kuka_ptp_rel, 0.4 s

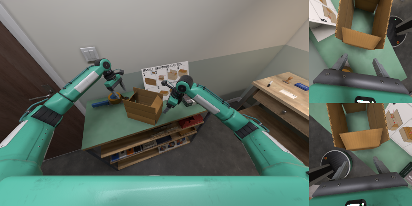R joints 50 31 -52 109 64 -92 -9, 562 -78 180, 11 33 -94, 94 -34 -1, 80. L joints 63 36 -53 78 82 -98 -74, 672 236 194, -11 -30 -95, -94 33 0, 80. Torso joints 752. Base. Head 0 48. Camera 136 1 691, 67 0 -75, 0 -100 0

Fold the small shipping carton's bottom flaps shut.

R: PTP_REL {A1 -0.83, A2 -1.40, A3 -1.95, A4 -2.91, A5 -2.50, A6 1.58, A7 -1.30}
R: GRIP(73.6)
L: PTP_REL {A1 -2.23, A2 -1.17, A3 -0.78, A4 -1.51, A5 -1.72, A6 2.68, A7 -1.23}
L: GRIP(70.3)
